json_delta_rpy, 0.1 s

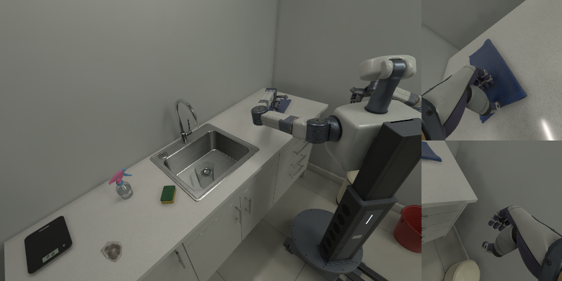R 468 -250 1043, 15 -4 -99, 96 -24 15, 42, tips 15 18 124, 21 75 125, 4 75 125, -12 76 122, -28 77 110. L 709 183 929, 1 0 -100, -80 59 -1, 41, tips 15 -19 124, 21 -75 125, 4 -76 125, -12 -74 122, -28 -76 109. Camera -648 694 1755, 79 2 -61, -6 -99 -12

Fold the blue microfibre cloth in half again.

{"left": {"position": {"x": 0.5, "y": -0.5, "z": -0.2}, "grip": 0.00, "thumb": {"thumb_x": 2.2, "thumb_y": -14.8, "thumb_z": -9.4}, "index": {"index_x": -1.0, "index_y": 9.3, "index_z": -3.1}, "middle": {"middle_x": 1.0, "middle_y": 5.9, "middle_z": -1.3}, "ring": {"ring_x": 0.0, "ring_y": 1.3, "ring_z": 0.0}, "little": {"little_x": -0.1, "little_y": 1.2, "little_z": 0.0}}}
